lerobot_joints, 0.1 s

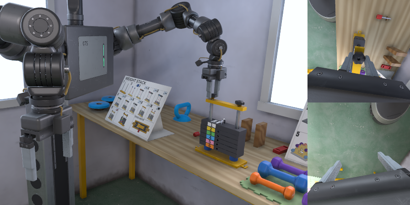R joints -13 109 8 117 -76 14 122, 353 -550 1014, 0 0 -100, 0 100 0, 110. L joints 118 21 -126 85 -67 28 117, 595 234 1036, 0 1 -100, 57 82 0, 35. Torso joints 743. Base. Camera 754 -1021 1308, -32 91 -25, 94 34 3
{"right_j1.pos": -13.3, "right_j2.pos": 109.1, "right_j3.pos": 7.8, "right_j4.pos": 116.7, "right_j5.pos": -75.9, "right_j6.pos": 13.8, "right_j7.pos": 121.9, "right_grip.pos": 100, "left_j1.pos": 117.6, "left_j2.pos": 20.6, "left_j3.pos": -126.3, "left_j4.pos": 84.9, "left_j5.pos": -66.8, "left_j6.pos": 27.7, "left_j7.pos": 117.1, "left_grip.pos": 32, "t1.pos": 742.7, "forward.pos": 0.0, "left.pos": 0.0, "turn_left.pos": 0.0}

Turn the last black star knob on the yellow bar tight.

{"right_j1.pos": -13.3, "right_j2.pos": 109.2, "right_j3.pos": 7.8, "right_j4.pos": 116.6, "right_j5.pos": -76.0, "right_j6.pos": 13.9, "right_j7.pos": 121.9, "right_grip.pos": 100, "left_j1.pos": 118.4, "left_j2.pos": 20.3, "left_j3.pos": -127.8, "left_j4.pos": 85.4, "left_j5.pos": -65.1, "left_j6.pos": 28.3, "left_j7.pos": 89.1, "left_grip.pos": 25, "t1.pos": 742.1, "forward.pos": 0.0, "left.pos": 0.0, "turn_left.pos": 0.0}
